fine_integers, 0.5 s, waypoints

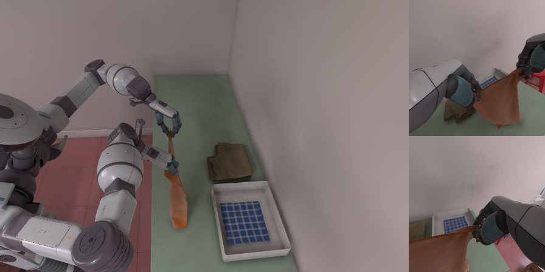R 623 4 480, 34 21 -92, 75 -64 13, 0, tips 22 52 151, 29 72 154, 6 69 153. L 627 191 507, 11 -28 -96, -96 21 -17, 0, tips 22 -53 151, 30 -72 155, 6 -69 154. Base. Camera 615 -738 1371, 14 71 -69, 99 -13 6
62275,437,48019,-27384,-13061,-6307,0,2218,5154,15093,2934,7181,15417,575,6945,15313,62692,19079,50699,18710,-23732,4367,0,2157,-5269,15114,3037,-7221,15502,595,-6915,15358,0,0,0

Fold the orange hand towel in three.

59453,1855,46741,-27374,-12984,-5611,53,2374,6917,14389,2902,5733,14868,614,6408,15073,59862,20596,49460,18509,-23454,3874,0,2436,-6988,14403,2932,-5536,14811,635,-6220,15043,-11,-2,0
